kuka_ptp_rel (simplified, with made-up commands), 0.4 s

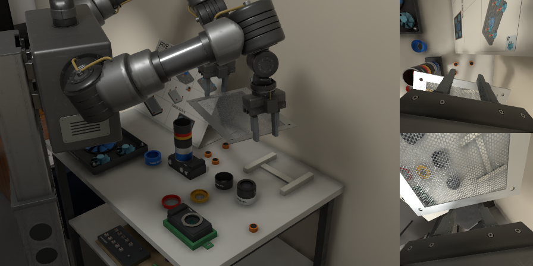R joints 114 19 -120 102 -72 15 75, 526 -204 228, 2 -15 -99, 100 7 1, 51. L joints 115 6 -120 102 -68 20 96, 500 113 228, 0 15 -99, 100 8 1, 51. Torso joints 778. Base. Camera -35 -1272 929, 28 82 -50, 94 -34 -3

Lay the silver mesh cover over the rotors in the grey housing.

R: PTP_REL {A1 2.57, A2 -3.07, A3 1.29, A4 13.61, A5 3.78, A6 -0.47, A7 21.51}
R: GRIP(50.5)
L: PTP_REL {A1 1.70, A2 5.28, A3 0.42, A4 12.24, A5 0.53, A6 -3.71, A7 1.09}
L: GRIP(50.4)
SET_torso({t1 -1.2})
